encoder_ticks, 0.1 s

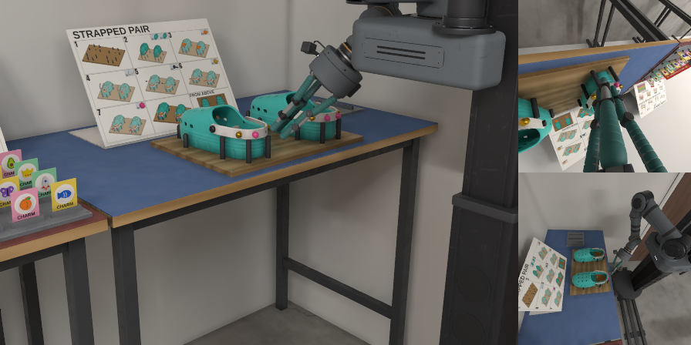R joints -56 114 66 140 -58 -51 148, 406 85 84, 50 44 -74, -73 68 -9, 16. Torso joints 865. Base. Camera -588 1031 449, 71 -63 -32, -66 -75 0
1413,3345,2795,3639,1387,1462,3736,16,865,0,0,2048

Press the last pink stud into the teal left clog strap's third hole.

1408,3347,2818,3626,1406,1458,3725,10,865,0,0,2048
